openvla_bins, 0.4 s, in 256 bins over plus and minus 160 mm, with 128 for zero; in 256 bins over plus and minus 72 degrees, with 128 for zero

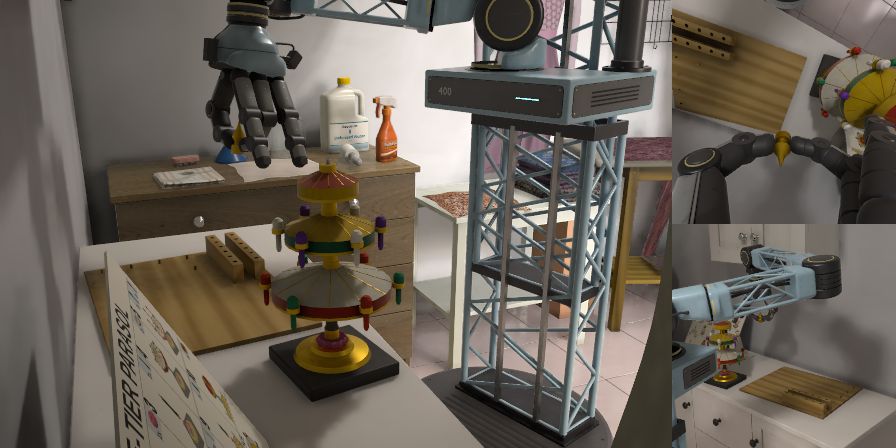R -144 -113 978, -9 98 20, 65 21 -73, 15, tips 0 -22 158, 30 109 170, 0 17 160, -30 107 171. Base. Camera 1283, -2 -95 -30

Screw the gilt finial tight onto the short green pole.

179 119 76 133 124 121 1 128 128 128 128 128 128 128 128 128 128 128 128 128 128 128
